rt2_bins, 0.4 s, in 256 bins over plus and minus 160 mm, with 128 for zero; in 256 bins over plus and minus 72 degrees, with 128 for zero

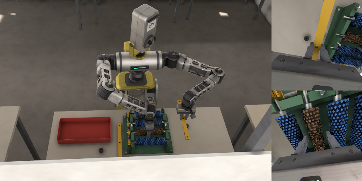R 403 33 892, 0 0 -100, -100 4 0, 59. L 377 258 966, 0 0 -100, -4 -100 0, 21. Base. Camera 1327 -186 2346, -65 9 -75, 10 99 3

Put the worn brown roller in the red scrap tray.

0 128 128 116 128 128 128 118 128 128 128 128 128 128 255 128 128 128
